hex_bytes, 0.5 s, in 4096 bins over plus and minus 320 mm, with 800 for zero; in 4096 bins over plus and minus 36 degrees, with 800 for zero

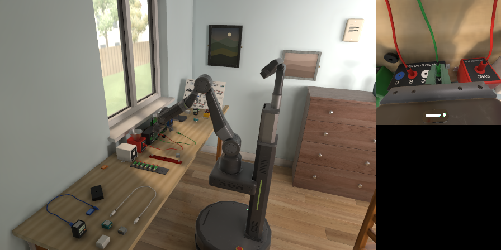R -238 813 1641, -40 90 15, -36 0 -93, 11. Base. Camera 870, 0 40 92, 100 -1 0

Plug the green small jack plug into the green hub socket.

7BF801820800800800FF5800800800
